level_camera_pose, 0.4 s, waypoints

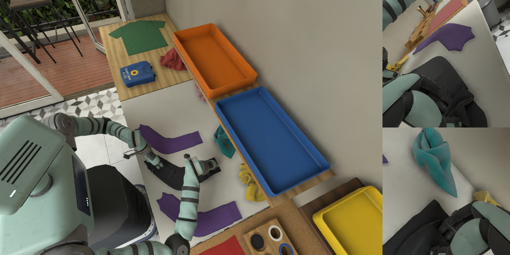R 101 900 282, 0 100 0, 92 0 40, 21, tips 12 21 104, 17 55 105, 4 54 105. L -174 900 300, 0 100 0, -84 0 54, 20, tips 13 -23 105, 18 -56 105, 3 -55 105. Base. Camera 1696, 1 86 51, 100 -1 0
R525725320500600500592500540021t500500500i500500500m500500500 L457725325500600500416500554020t500500500i500500500m500500500 B500500500

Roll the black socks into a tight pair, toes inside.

R526725321500600500592500540043t500489499i500513499m500509500 L455725326500600500416499554037t500506500i500490500m501490500
